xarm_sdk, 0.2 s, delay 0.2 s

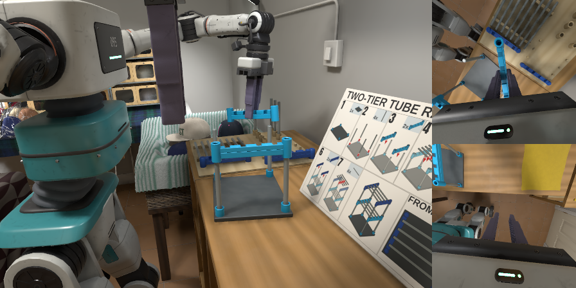R 300 -365 337, 0 0 -100, 0 -100 0, 30. L 481 180 196, -12 1 -99, 66 74 -7, 17. Base. Camera 333 -706 406, 4 95 -32, 100 -6 -6
right.set_servo_cartesian([300.3, -364.7, 337.0, 179.9, -0.1, 0.3])
right.set_gripper_position(197)
left.set_servo_cartesian([481.1, 179.8, 196.0, -175.8, -5.4, 137.9])
left.set_gripper_position(113)
base.move(0.0, 0.0, 0.0)

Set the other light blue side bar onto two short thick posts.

right.set_servo_cartesian([300.1, -364.5, 336.9, 179.9, -0.1, 0.3])
left.set_servo_cartesian([455.9, 140.9, 207.4, -177.6, -10.2, 164.5])
left.set_gripper_position(0)
